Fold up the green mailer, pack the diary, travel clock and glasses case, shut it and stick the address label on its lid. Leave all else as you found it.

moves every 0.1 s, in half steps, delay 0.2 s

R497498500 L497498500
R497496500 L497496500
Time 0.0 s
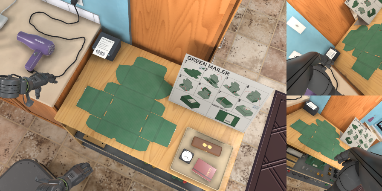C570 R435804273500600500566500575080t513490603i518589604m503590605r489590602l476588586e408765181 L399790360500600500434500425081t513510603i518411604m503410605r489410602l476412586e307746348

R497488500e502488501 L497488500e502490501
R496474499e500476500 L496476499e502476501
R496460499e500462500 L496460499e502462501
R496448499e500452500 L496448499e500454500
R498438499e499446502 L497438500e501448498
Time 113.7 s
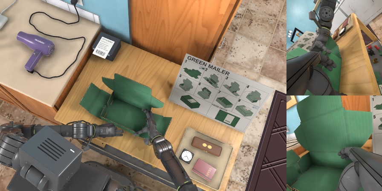C570 R497846339424555533533490594080t515476595i517603595m504604596r491606592l475602574e548796240 L464851325524596517403525497063t513498604i519423606m505423605r492466555l482467550e359816318

Rt498500500m500501499 L376478534
R498502499i500501499 L375478536
L379476540499504502500
Rl500501499 L391472554497512500500
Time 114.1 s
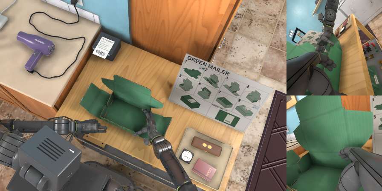C570 R496846339424555533533490594080t515475595i517604595m503605596r492605592l476600576e548796240 L444847330524596517403525498063t513498604i519423606m505423605r492466555l482467550e340802320

Rt497500500 L406470564494518501500
L425472566496518499500
L440474562496514499500
L451478556497510500500
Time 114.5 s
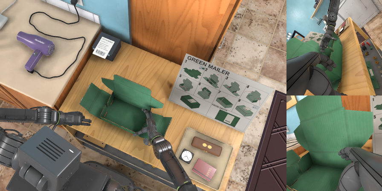C570 R496846339424556533533490594080t515474594i517604594m503605596r491606592l475601574e548796240 L427843338525596513403525505063t513498604i519423606m505423605r492466555l482467550e327778326

L453478557496512499500
L445476569496516499500
L448476589495520496500
L463484608497518495500
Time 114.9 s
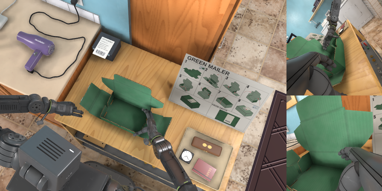C570 R496846339424556533533490594080t515474594i517604594m503605596r491606592l475602574e548796239 L418839348526596509404525511063t513498604i519423606m505423605r492466555l482467550e325765329

L481494620497514495500
L492504626497512498500
L496506612498510499500
L500504571
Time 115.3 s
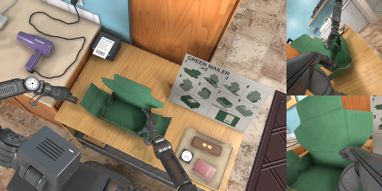C570 R496846339424556533533490594080t515474594i517604594m503605596r491606592l475602574e548796239 L412837366529596504406527520063t513498604i519423606m505423605r492466555l482467550e326766331

hold
hold
hold
hold
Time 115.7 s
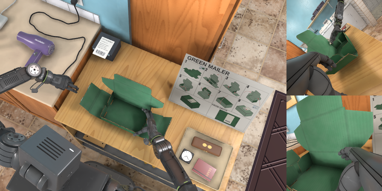C570 R496846339424556533533490594080t515474594i517604594m503605596r491606592l475602574e548796239 L411838378529596501407528524063t513498604i519423606m505423605r492466555l482467550e332773336

L518526496
L532552495
L533582493
L522588495
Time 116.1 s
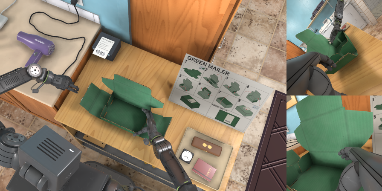C570 R496846339424556533533490594080t515474594i517604594m503605596r491606592l475602574e548796239 L413840378529596502407528523063t513498604i519423606m505423605r492466555l482467550e332773336

L509568495502502501500
L507532495
L520490488
L542460479
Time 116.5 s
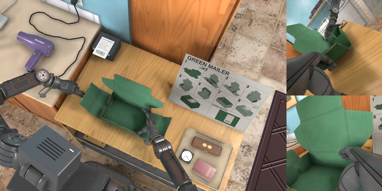C570 R496846339424556533533490594080t515474594i517604594m503605596r491606592l475602574e548796239 L416853377529596502407528524063t513498604i519423606m505423605r492466555l482467550e338782337

L557444473
L562440470e503476515
L565440470
L566444468498500499500
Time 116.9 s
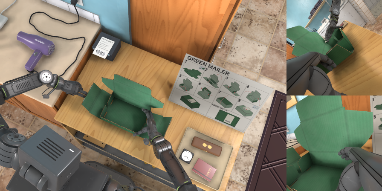C570 R496846339424556533533490594080t515474594i517604594m503605596r491606592l475602574e548796239 L423847374528596502407527524062t513498604i519423606m505423605r492466555l482467550e338781338

L571454465497500490500
L576464466495500483500
L580478464495502483500
L582490460
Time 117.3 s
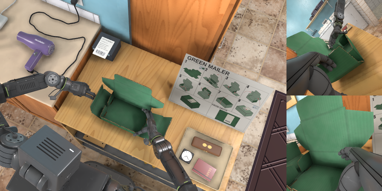C570 R496846339424556533533490594080t515474594i517604594m503605596r491606592l475602574e548796240 L434838369530595502407529524062t513498604i519423606m505424605r492466555l482467550e340778341

L582504460e544522525
L579516461i501498499e549522526
L567536467501500498500e548528520
L551552474
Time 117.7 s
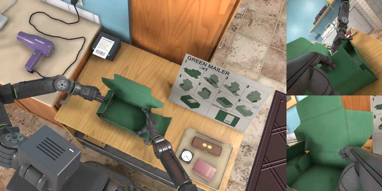C570 R496846339424556533533490594080t515474594i517604594m503605596r491606592l475602574e548796240 L448837363536593499409535524062t513498604i519424606m505423605r492466555l482467550e346783344

L531546484i501499500
hold
hold
Li499501500
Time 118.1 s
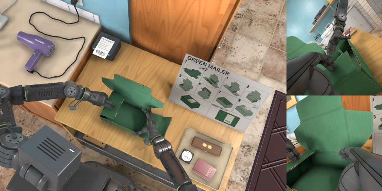C570 R496846339424556533533490594080t515474594i517604594m503605596r491606592l475602574e548796239 L457844359537593499410536524063t513498604i520423605m505424605r492466555l482467550e353788346

hold
hold
L503502500497508495500t500493500i500507500m500506500
L508504499493514489500t500488500i500513500m500511500
L511506499492516484500t500487500i500514500m500512500
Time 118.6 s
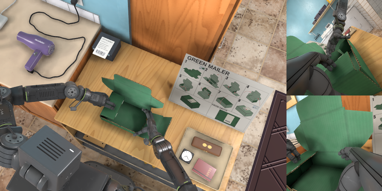C570 R496846339424556533533490594080t515474594i517604594m503605596r491606592l475602574e548796239 L457845359537593500410536524062t513498604i520423605m505424605r492466555l482467550e354788346

L508506496494510482500t500489500i500511500m500512500
L501504498495504483500t500492499i500504500m500503499
L496506499497500485500t500494499i499500500m500499499r500500498l501500499
L494508501i500499500l501500498
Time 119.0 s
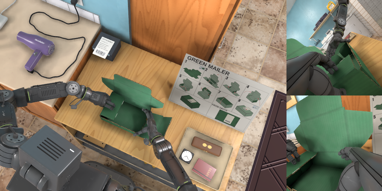C570 R496846339424556533533490594080t515474594i517604594m503605596r491606592l475602574e548796239 L458845358543590493415543529040t513488605i520436605m505435605r492466555l482467550e356793344

L494508501t501497500i500501500
L497510500502500501500t501496500i500506499m500503500
L497512500502500504500t501496500i500507499m500504500
L494516501501500506500m500505500
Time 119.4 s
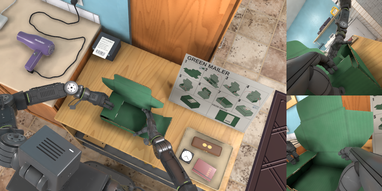C570 R496846339424556533533490594080t515474594i517604594m503605596r491606592l475602574e548796239 L458846359549587492418549529038t512484604i520434605m505434604r492466554l482467548e355796341

L494518501501500506500t501496500i500506500m500504500
L496520499502500507500t501496500m500504500r500499499
L498522499503500510500t501496500i499505500
L501522498504500514500t501495499i499505499m500503499
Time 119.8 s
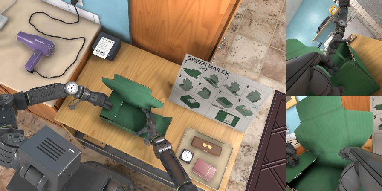C570 R496846339424556533533490594080t515474594i517604594m503605596r491606592l475602574e548796239 L457848359547588492416547529032t513482604i520438605m505437605r492466554l482467548e355796341

L504522498505500517500i500505499m500503499
L504520498507498523500t500496499m500504499l500499499
L505522497508498529500m500503500e523468536
Rt498500500 L505526497508498535500t500496500r500501501
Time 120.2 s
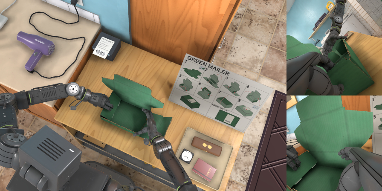C570 R496846339424556533533490594080t515474594i517604594m503605596r491606592l475602574e548796239 L457851359541591494414541530025t513479604i519442605m505440604r492465552l482467548e356795343

L508528496508498535500t500495499i500502500r500501501l500500499
L505528497506498528500t500493499i500503500m500502500r500500501l500500498
L504528498504498521500t500495499i500502500r500500501
Lt500497500i500500501m500500501l500499498
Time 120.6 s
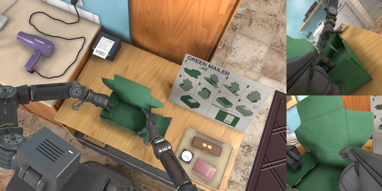C570 R496846338424555533533490594080t514474594i517604594m503605596r491606592l475602574e548795240 L457852359525597501408524530021t513477604i520444604m505443604r492465547l482466547e360789349

L500524497497500508500t500498500i500498501m500498501r500501503l500499499
Lt500499500r500501504l501500501
Lt500503500i500495500m500497500r500502510l501502505
L498520499r500502512
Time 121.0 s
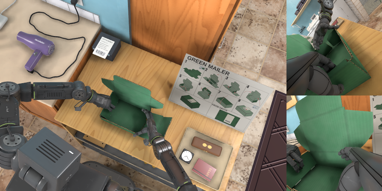C570 R496846338424555533533490594080t514474594i517604594m503605596r491606592l475602574e548796240 L457853359517598505406515530023t513479604i520445605m505443605r492464546l482466544e362787351

Lr500502513
Lr500500511
Lr499499511l500500501
L500502503500500500500
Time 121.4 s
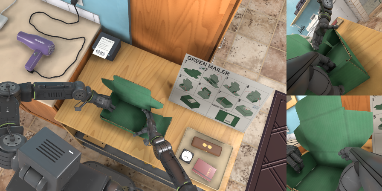C570 R496846338424555533533490594080t514474594i517604594m503605596r491606592l475602574e548796240 L457853359517598504406515530029t513481604i520440605m505440605r492467550l482468549e362787351

hold
Lr500499509
Lr500498507
Lr500498507
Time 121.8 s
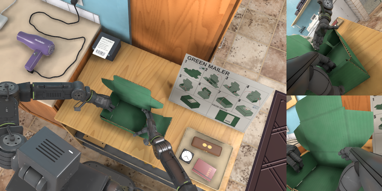C570 R496846339424555533533490594080t514474594i517604594m503605596r491606592l475602574e548796240 L457852359518598506406515530029t513482604i520440605m505440605r491467555l482468550e361786351

hold
L504514498495500503500r500498506
R500504500 L504524495492500504500
L505532494491500505500r500498505
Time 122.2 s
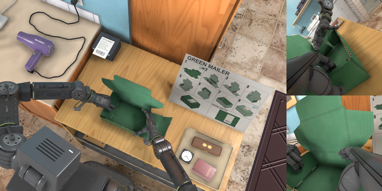C570 R496846339424556533533490594080t514474594i517604594m503605596r491606592l475602574e548796240 L457852359518598506406515530029t513482604i520440605m505440605r492467556l482468550e361786351

hold
R502504501
hold
Lr500499510
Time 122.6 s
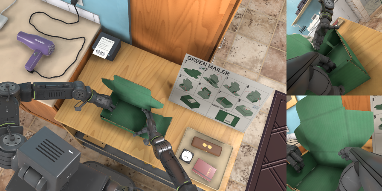C570 R496846338424556533533490594080t514474594i517604594m503605596r491606592l475602574e548795240 L458853359517598503406515529029t513482604i520440605m505440605r492466552l482468550e362787351

hold
L499526494t500499500i500502500m500501500r500500508
L497516495495504503500t500496500i500504500m500504500r499500505
L494504495i500504500r499500504
L492498497495506503500i500504500m500504500
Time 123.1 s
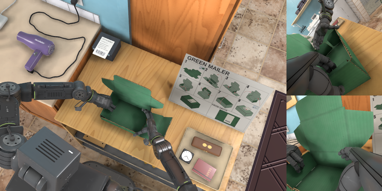C570 R496846338424556533533490594080t514474594i517604594m503605596r491606592l475602574e548795240 L458853359517598504406515529029t513482604i520440605m505440605r492466552l482468550e362787351

L492496497495506503500t500502500i500504500m500504500
L494496495496506502500i500504500m500504500r500501502
L494496495499506502500i500505500m500499500
L495498496500506500500i500505500
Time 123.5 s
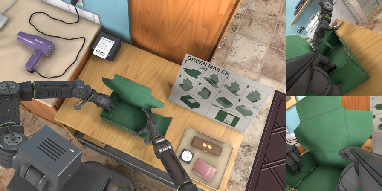C570 R497847339424556533533490594080t516474594i517604594m504605596r492606592l475602574e548796240 L457852359516599502406514532022t513479604i520445605m505444605r491466554l482468550e362786351

L496498499500508500500t500495499i500502499m500503499
L494500501t502479494i498509496m500511496r500500499l500499498
L494500501499506502500t504467487i497516493m500517493r500500498l501500498
L496500502499506502500t504467484i497518492m499516492l501500498
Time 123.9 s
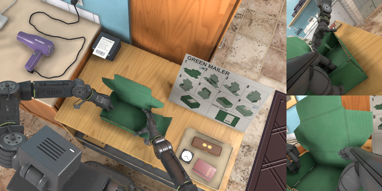C570 R497847339424556533533490594080t516474594i517604594m504605596r492606592l475602574e548796239 L456852359515599501407514535022t513480604i520448606m505445605r491466555l482468550e362786351

L500500503496506502500t504470484i498515493m499514493r500500498l501500498
Lt504471484i498515493m500514493r500500498
Lt504470483i497516493r500500498l501500498
Lm502514493r500500498l500500498
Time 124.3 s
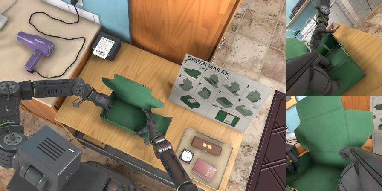C570 R497847339424556533533490594080t515474594i517604594m504605596r492606592l475602574e548796240 L455852359514599499409514539004t513470602i519454603m502453603r491466553l482467548e362786352

Lr500500498
hold
Lr500499498l500499498
hold
